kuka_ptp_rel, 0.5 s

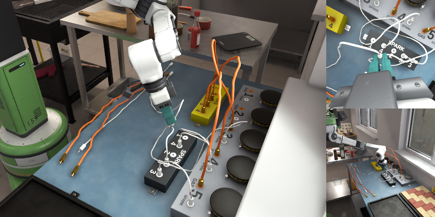R joints -36 64 90 95 -44 -89 -96, 842 -99 142, 31 14 -94, 60 -79 9, 11. Torso joints 591. Base. Camera 1153 -726 721, -37 70 -61, 88 48 1

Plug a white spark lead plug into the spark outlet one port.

PTP_REL {A1 1.41, A2 1.39, A3 8.56, A4 -4.81, A5 14.57, A6 6.01, A7 1.22}
GRIP(0.0)
